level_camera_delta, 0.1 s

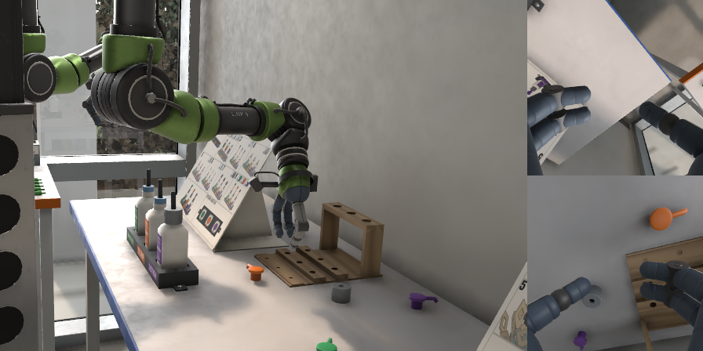R 68 362 1127, -1 100 1, -25 -1 97, 46, tips 0 -32 129, 12 31 131, -12 31 131. L -406 222 1617, 0 100 0, -90 0 43, 45, tips 0 32 130, 12 -31 131, -12 -31 131. Base. Camera 464, 1 20 98, 100 -5 0

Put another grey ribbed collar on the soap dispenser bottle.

R556536488501519499501t500500499i500500500m500500500 L500500500500500500499t500500500i500500499m500500499 B500500500
